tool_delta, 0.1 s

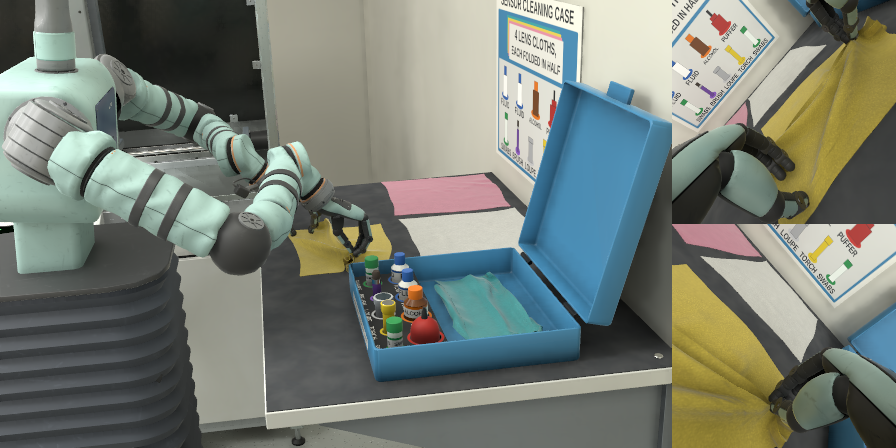R -7 561 1393, 2 100 0, 100 -2 8, 0, tips 13 40 102, 18 45 104, 5 46 104. L -108 577 1566, 12 99 1, -99 12 -8, 23, tips 13 -22 104, 18 -58 105, 3 -58 106. Base. Camera 591, -2 34 94, 100 7 0

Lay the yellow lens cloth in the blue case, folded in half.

R500500500t504525485i499482490m499490495 L500502499500500500509t500509501i500499500m500500500
